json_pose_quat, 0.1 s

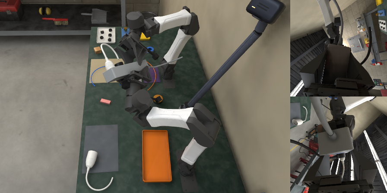R 288 -35 356, 26 96 -8, -62 23 75, 62. L 256 -33 328, -11 -96 25, 63 -26 -73, 62. Camera 345 660 1037, -10 -61 -79, -99 9 6
{"right": {"position": [0.288, -0.035, 0.356], "rotation": [0.318, -0.166, 0.716, 0.599], "gripper": 0.062}, "left": {"position": [0.256, -0.033, 0.328], "rotation": [0.238, 0.246, 0.559, -0.755], "gripper": 0.062}}

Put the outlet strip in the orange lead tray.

{"right": {"position": [0.288, -0.035, 0.357], "rotation": [0.319, -0.166, 0.714, 0.600], "gripper": 0.052}, "left": {"position": [0.255, -0.032, 0.330], "rotation": [0.239, 0.247, 0.557, -0.756], "gripper": 0.075}}
